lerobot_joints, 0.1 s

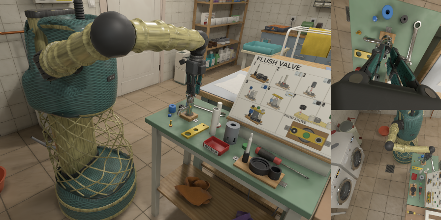R joints 114 24 75 110 110 79 -73, 628 64 162, 0 0 -100, 44 90 0, 17. Torso joints 515. Camera 880 -894 587, -33 81 -48, 92 40 3
{"j1.pos": 114.1, "j2.pos": 23.6, "j3.pos": 75.3, "j4.pos": 109.6, "j5.pos": 109.6, "j6.pos": 78.7, "j7.pos": -72.6, "grip.pos": 15, "t1.pos": 515.4}

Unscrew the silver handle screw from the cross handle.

{"j1.pos": 116.8, "j2.pos": 23.5, "j3.pos": 72.3, "j4.pos": 110.4, "j5.pos": 111.4, "j6.pos": 76.2, "j7.pos": -47.5, "grip.pos": 15, "t1.pos": 515.4}
